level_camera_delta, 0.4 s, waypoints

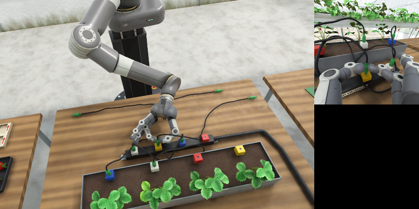R -33 719 394, -21 22 -95, -98 1 22, 6, tips 0 -16 158, 30 94 176, 0 13 161, -30 94 176. Base. Camera 1621, -4 78 63, 100 5 0

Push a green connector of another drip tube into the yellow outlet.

R500505500500500500494t500517489i500500500m500471480r500500500 B500500500
